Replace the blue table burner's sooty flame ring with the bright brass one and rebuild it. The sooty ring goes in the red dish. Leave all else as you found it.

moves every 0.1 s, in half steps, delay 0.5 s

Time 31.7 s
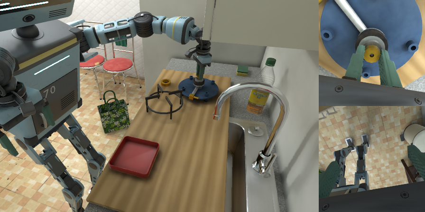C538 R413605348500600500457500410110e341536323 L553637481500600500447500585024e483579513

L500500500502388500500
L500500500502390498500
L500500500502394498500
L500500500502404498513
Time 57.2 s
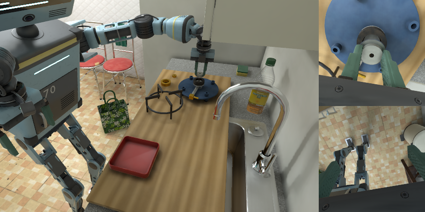C538 R413605348500600500457500410110e341535323 L553630479500600500597500477031e484580512

L479528404e504506443
L481536404e500512439
L481548406e499520434
L480558412
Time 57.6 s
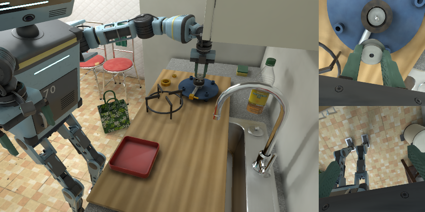C538 R413605348500600500457500410110e341535323 L549630461500600500597500477031e485579505

L485570435
L493578463
L498570484
L499558496
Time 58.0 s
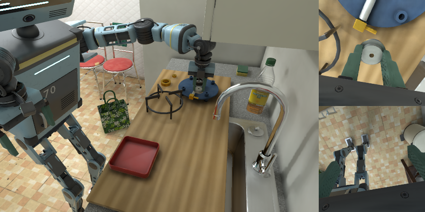C538 R413604348500600500457500410110e341536323 L545640440500600500597501477031e485582491

L500538500
L498520500500500498517
L500506500
L500502502
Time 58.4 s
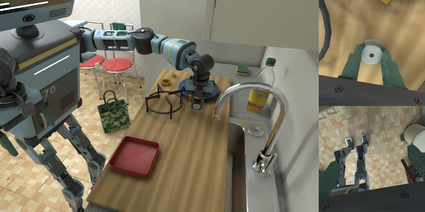C538 R413605348500600500457500410110e341536323 L543654433499600500597501477031e485591482

hold
hold
hold
L500482500
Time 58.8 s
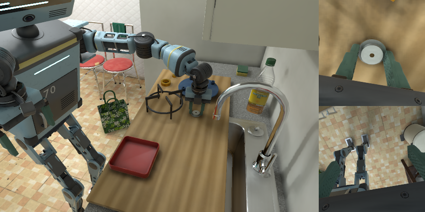C538 R413605348500600500457500410110e341535323 L543659433500600500597500478048e485593482

L500460502500500500524
L504432512
L506416527
L514422555
L517442580
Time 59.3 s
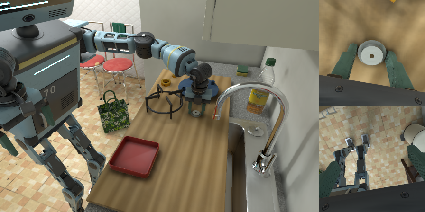C538 R413605348500600500457500410110e341536323 L543658433500600500597500478048e485593483

L521464594500500502500
L523478596
L521490596
L521498596
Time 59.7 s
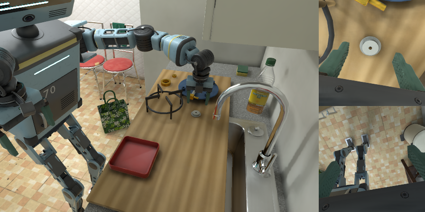C538 R413605348500600500457500410110e341535323 L545640441501600500597499477072e485584489

L521506594
L520510588
L515512565
L509510539
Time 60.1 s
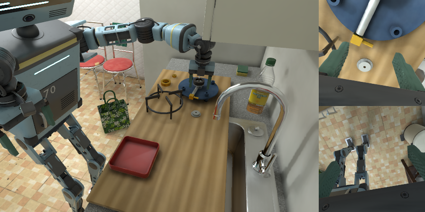C538 R413605348500600500457500410110e341536323 L549636460500600500597500477072e485582503

L504506516
L501502504
hold
hold
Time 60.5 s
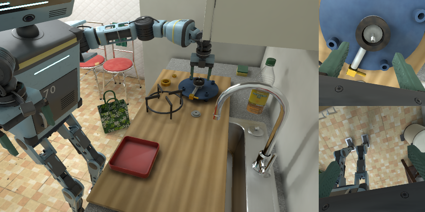C538 R413605348500600500457500410110e341536323 L554638478500600500597500477072e484583512

L498516502
L496530503
L496530503500504500500
L498520500500506500460
L500510498500500500460
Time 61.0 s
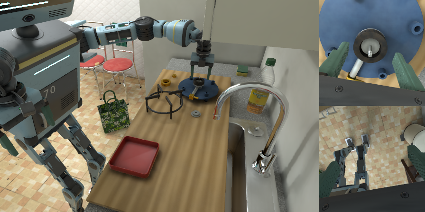C538 R413605348500600500457500410110e341536323 L554639480500600500597500477072e484584513

L500502498500496500460
L500500500500496500490
L500500500500498500490
L500500500500500500490
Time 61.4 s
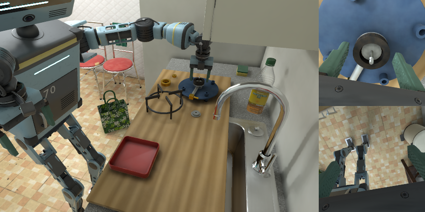C538 R413605348500600500457500410110e341536323 L554644481500600500597500475062e484586515

hold
hold
hold
L500488500
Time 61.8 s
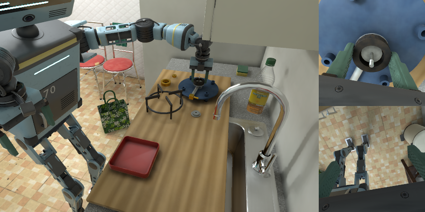C538 R413605348500600500457500410110e341535323 L554645481500600500597500477056e484586515

L500472500
L500442500
L498420498e499458492
L492422487
L482438472
L467456450
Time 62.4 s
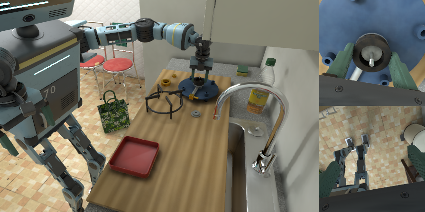C538 R413605348500600500457500410110e341536323 L554642481500600500597500477056e484585515

L452468430
L442480417
L439488412
L440498413
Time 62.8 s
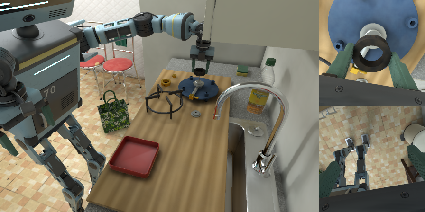C538 R413605348500600500457500410110e341536323 L551625476501600500597500477056e483577514

L440504413e501488476
L439510412
L440516413
L439522412
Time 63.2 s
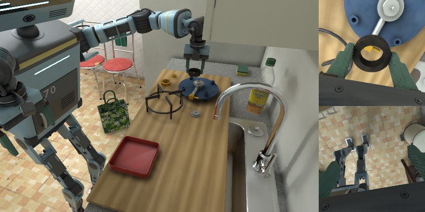C538 R413605348500600500457500410110e341536323 L540622461500600500597500477056e483574513

L440522413
L437526412
L437528412498500498500e500502443
L439530412e498502440
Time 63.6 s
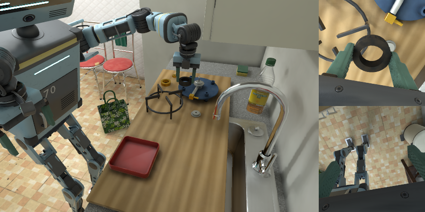C538 R413605348500600500457500410110e341536323 L526624442500600501597500477056e483573506

L440530413e495506436
L438532416e494512428
L440528413e490514425
L440530413e485516419
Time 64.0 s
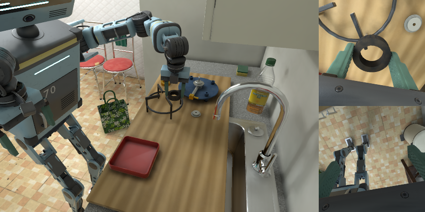C538 R413604348500600500457500410110e341535323 L511631420500600500597500477056e484574494

L440530413e479514420
L438528414
L438528414
L442522415
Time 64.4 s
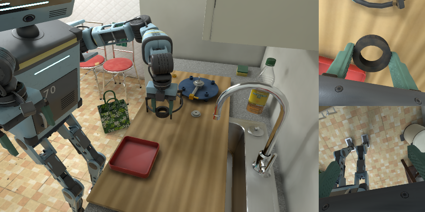C538 R413605348500600500457500410110e341536323 L497638401500600500597500477056e482576479

L445520423
L458516443
L475512465
L490506485
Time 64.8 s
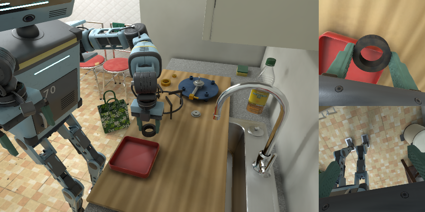C538 R413605348500600500457500410110e341536323 L485644385500600500597500477056e477580461

hold
hold
hold
L499512496
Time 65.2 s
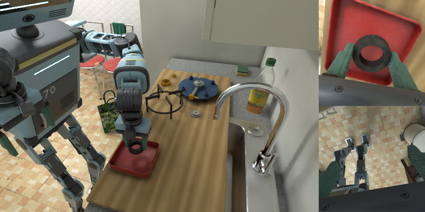C538 R413605348500600500457500410110e341536323 L475648371500600500597500477056e469584448

L499526494
L497538496
L498542498
L500532500
